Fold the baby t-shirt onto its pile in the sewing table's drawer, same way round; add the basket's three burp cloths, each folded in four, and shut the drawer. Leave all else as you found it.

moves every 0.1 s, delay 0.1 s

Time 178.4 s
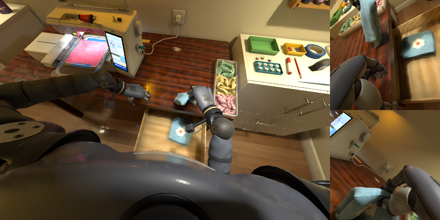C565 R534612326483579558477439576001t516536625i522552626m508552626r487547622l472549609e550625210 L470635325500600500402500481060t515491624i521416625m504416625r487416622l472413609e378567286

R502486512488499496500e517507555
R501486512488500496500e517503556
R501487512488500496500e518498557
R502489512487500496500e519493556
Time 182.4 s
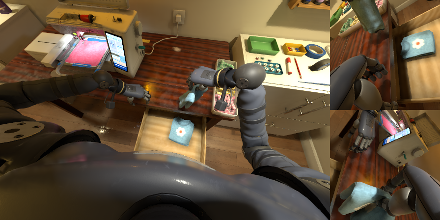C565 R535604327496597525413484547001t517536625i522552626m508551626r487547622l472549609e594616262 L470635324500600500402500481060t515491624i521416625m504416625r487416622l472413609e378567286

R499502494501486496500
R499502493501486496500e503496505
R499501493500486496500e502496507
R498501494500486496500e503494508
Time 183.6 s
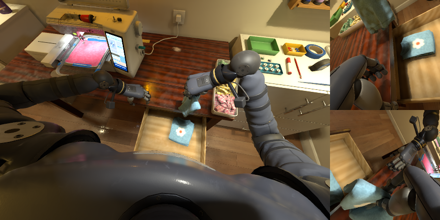C565 R533606318499597525401503483001t517536625i522552626m508551626r487547622l472549609e601606271 L470635324500600500402500481060t515491624i521416625m504416625r487416622l472413609e378567286

R499501494500486496500e509485510
R499502493500486496500e507487510
R498502493500485496500e505487511
R499501494500485496500e505485512
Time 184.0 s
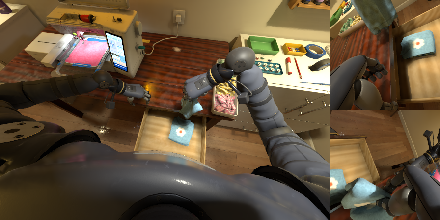C565 R532607315500597525408509462001t517536625i522552626m508551626r487547622l472549609e604601275 L470635324500600500402500481060t515491624i521416625m504416625r487416622l472413609e378567286

R499501494499486496500e503487511
R499501494499486496500e502487511
R498501494500486496500e504484512
R499502494500486495500e504482513
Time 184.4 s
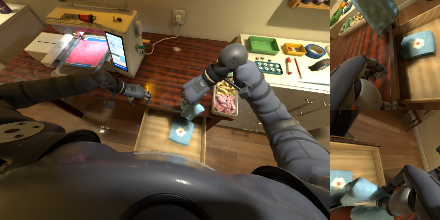C565 R532608313500597524419515443000t517536625i522552626m508551626r487547622l472549609e606595280 L470635324500600500402500481060t515491624i521416625m504416625r487416622l472413609e378567286

R499502493500486495500e503482512
R499501493499486496500e502482512
R499501493499486496500e501483512
R498501494499486496500e496488512
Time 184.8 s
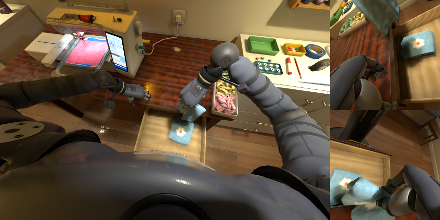C565 R531609310502597525435520427000t517536625i522552626m508551626r487547622l472549609e607587286 L470635324500600500402500481060t515491624i521416625m504416625r487416622l472413609e378567286

R498501494499486496500e496488511
R499502494499486496500e497484512
R499502494500486496500e498482512
R499501494500485496500e496482512
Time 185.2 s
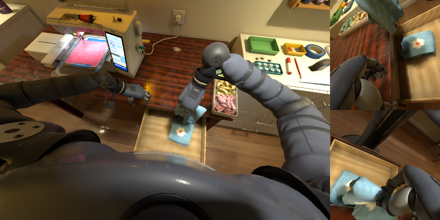C565 R531609307503597524454523414000t517536625i522552626m508551626r487547622l472549609e606580291 L470635324500600500402500481060t515491624i521416625m504416625r487416622l472413609e378567286

R499501493499486496500e495481512
R499501494499488496500e495483511
R499501496499490497500e494488509
R499500497499493498500e496492506
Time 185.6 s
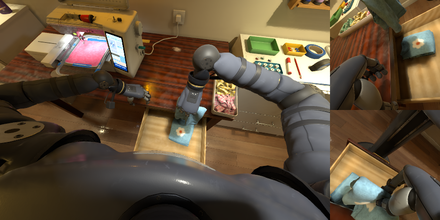C565 R530610304504597524474525407000t517536625i522552626m508551626r487547622l472549609e604573296 L470635324500600500402500481060t515491624i521416625m504416625r487416622l472413609e378567286

R500500497500495498500
R500500498500497499500e499495503
hold
hold
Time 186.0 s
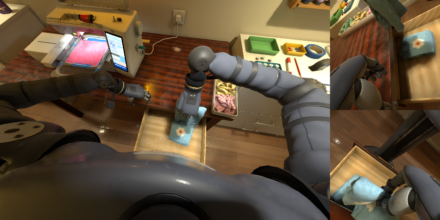C565 R530610303505597524483525405000t517536625i522552626m508550626r487547622l472549609e603570298 L470635324500600500402500481060t515491624i521416625m504416625r487416622l472413609e378567286

hold
hold
hold
hold
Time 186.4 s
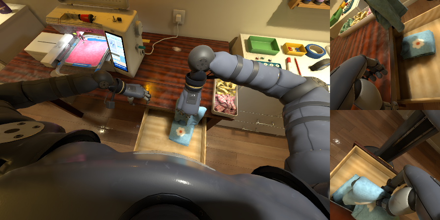C565 R530610303504597524483524405000t517536625i522552626m508550626r487547622l472549609e603569298 L470635324500600500402500481060t515491624i521416625m504416625r487416622l472413609e378567286

hold
R500500500
hold
hold
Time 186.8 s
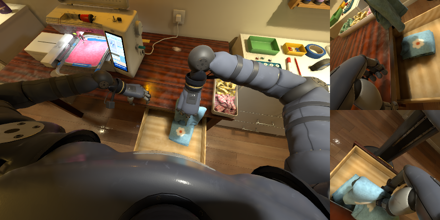C565 R530610303504597524483524405000t517536625i522552626m508550626r487547622l472549609e603569298 L470635324500600500402500481060t515491624i521416625m504416625r487416622l472413609e378567286

hold
hold
hold
hold
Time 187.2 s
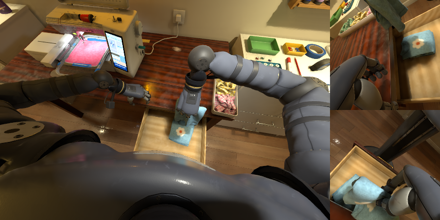C565 R530610303504597524483524405000t517536625i522552626m508550626r487547622l472549609e603569298 L470635324500600500402500481060t515491624i521416625m504416625r487416622l472413609e378567286

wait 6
R499501496
R498501491501500500500
R498503487
R497505484501501500500
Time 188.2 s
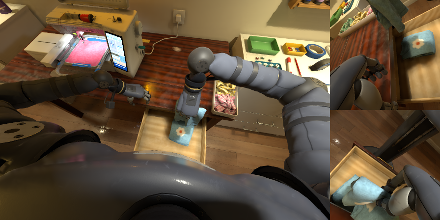C565 R530610301504597525483525405000t517536625i522552626m508550626r487547622l472549609e603570298 L470635324500600500402500481060t515491624i521416625m504416625r487416622l472413609e378567286

R496508480501501500500
R495511477502501499500
R495516478503502499500
R496520482505502499500
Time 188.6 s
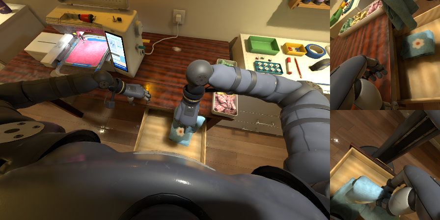C565 R528614293506596527481527406000t517536625i522552626m508550626r487547622l472549609e603573297 L470635324500600500402500481060t515491624i521416625m504416625r487416622l472413609e378567286

R497523486506502499500
R497525490506502499500
R498526492506501499500
R498526493507501498500
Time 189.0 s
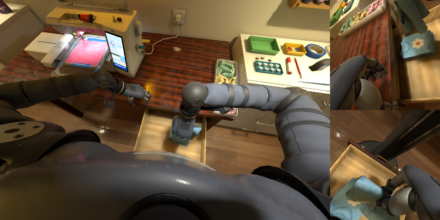C565 R527624287508593535479536409000t517536625i522552626m508550626r487547622l472549609e602579295 L470635324500600500402500481060t515491624i521416625m504416625r487416622l472413609e378567286

R498524495509501498500
R499521497510501498500
R500518498510501498500
R500517499509501498500
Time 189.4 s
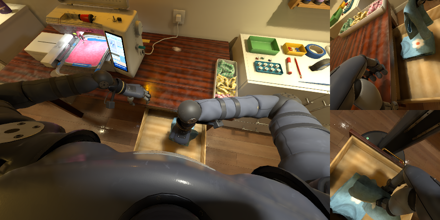C565 R526635285512588546478548415000t517536625i522552626m508550626r487547622l472549609e600584293 L470635324500600500402500481060t515491624i521416625m504416625r487416622l472413609e378567286

R500516499509500497500
R500515499510500497500
R499514500510501498500
R500513500510501497500
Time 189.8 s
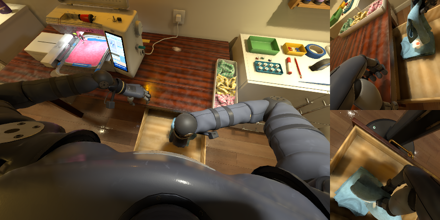C565 R526642285516580559480561423000t517536625i522552626m508550626r487547622l472549609e596588293 L470635324500600500402500481060t515491624i521416625m504416625r487416622l472413609e378567286

R501512501510500497500
R500511501509500498500
R500508502508500498500
R500505502507501498500
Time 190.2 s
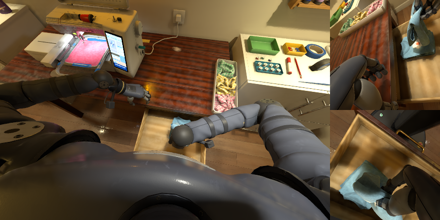C565 R526647286519569569482572433000t517536625i522552626m508550626r487547622l472549609e593592292 L470635324500600500402500481060t515491624i521416625m504416625r487416622l472413609e378567286

R500503502506501498500
R501502501504500499500
hold
hold
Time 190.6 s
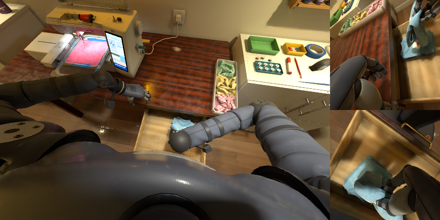C565 R527649287521562575483578440000t517536625i522552626m508550626r487547622l472549609e591593292 L470635324500600500402500481060t515491624i521416625m504416625r487416622l472413609e378567286

hold
R500500500
hold
hold
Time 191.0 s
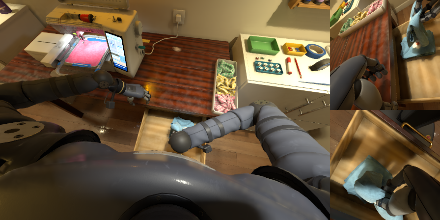C565 R527649287521562575483578440000t517536625i522552626m508550626r487547622l472549609e591593292 L470635324500600500402500481060t515491624i521416625m504416625r487416622l472413609e378567286

hold
hold
hold
hold
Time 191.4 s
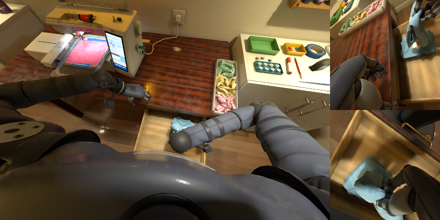C565 R527649287521562575483578440000t517536625i522552626m508550626r487547622l472549609e591593292 L470635324500600500402500481060t515491624i521416625m504416625r487416622l472413609e378567286

hold
hold
hold
hold
hold
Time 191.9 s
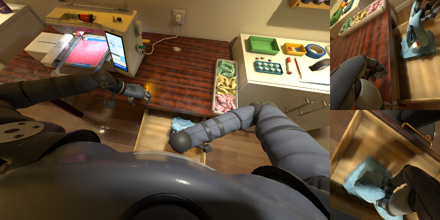C565 R527649287521562575483578440000t517536625i522552626m508550626r487547622l472549609e591593292 L470635324500600500402500481060t515491624i521416625m504416625r487416622l472413609e378567286

hold
R500502501502500499500
R501503503503500499500
R502504504503500499500
R503506506504500499500
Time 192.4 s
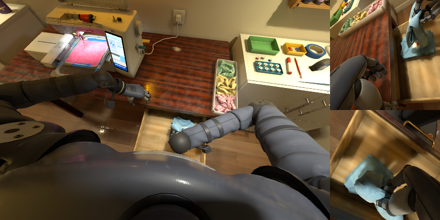C565 R527650288522560577484580442000t517536625i522552626m508550626r487547622l472549609e590593292 L470635324500600500402500481060t515491624i521416625m504416625r487416622l472413609e378567286

R503507509506500498500
R504508511507501498500
R504507512508501498500
R504507513507500498500
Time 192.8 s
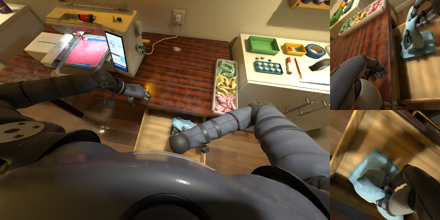C565 R529653293524552582485585450000t517536625i522552626m508550625r487547622l472549609e590594292 L470635324500600500402500481060t515491624i521416625m504416625r487416622l472413609e378567286

R505506514506500498500
R506505515506500498500
R506504517505500498500
R506503518504500499500
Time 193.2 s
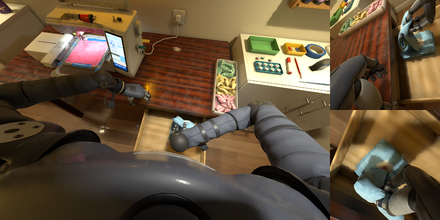C565 R531655300526543586488590458000t517536625i522552626m508550625r487547622l472549609e590593292 L470635324500600500402500481060t515491624i521416625m504416625r487416622l472413609e378567286

R506503518504500499500
R506503517503500499500
R505502515503500499500
R504501513
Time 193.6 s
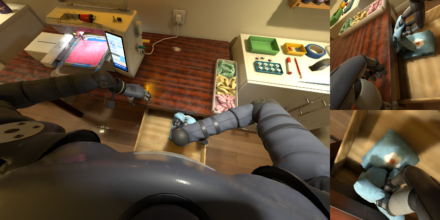C565 R533656308527538588489592463000t517536625i522552626m508550625r487547622l472549609e592591293 L470635324500600500402500481060t515491624i521416625m504416625r487416622l472413609e378567286

R503500510502500500500
R502500507
R501500503
hold
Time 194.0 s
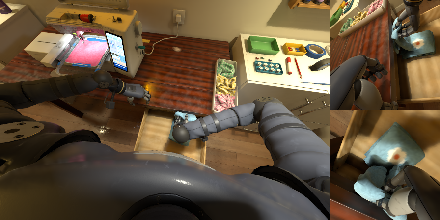C565 R534656311527536589489593465000t517536625i522552626m508550625r487547622l472549609e593590294 L470635324500600500402500481060t515491624i521416625m504416625r487416622l472413609e378567286

hold
hold
hold
hold
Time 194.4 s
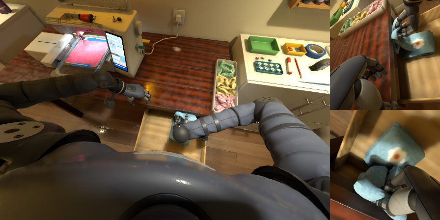C565 R534656311526537589489593465000t517536625i522552626m508550625r487547622l472549609e593590294 L470635324500600500402500481060t515491624i521416625m504416625r487416622l472413609e378567286

hold
hold
hold
hold
